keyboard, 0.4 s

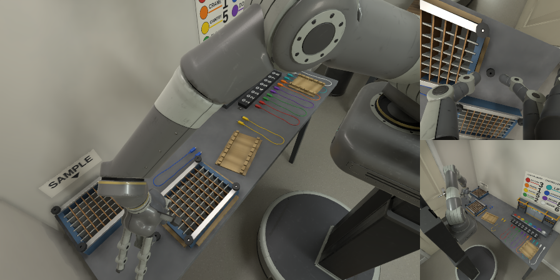R -203 654 217, -1 100 -2, -41 -3 -91, 36, tips 0 -30 176, 30 125 157, 0 29 178, -30 124 157. Base. Camera 1556, -6 77 64, 100 7 0

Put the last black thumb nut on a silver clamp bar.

> a24 f11 w5 q39
